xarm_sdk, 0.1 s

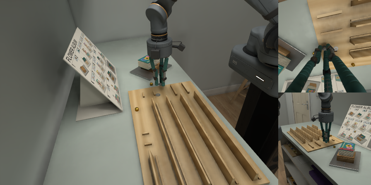R 435 -123 46, 0 0 -100, -51 86 0, 19. Camera 606 514 461, -9 -81 -58, -98 17 -9
arm.set_servo_cartesian([435.2, -123.1, 45.6, -179.9, 0.0, -149.6])
arm.set_gripper_position(125)

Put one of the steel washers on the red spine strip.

arm.set_servo_cartesian([434.1, -132.8, 90.9, -179.9, 0.0, -150.9])
arm.set_gripper_position(0)
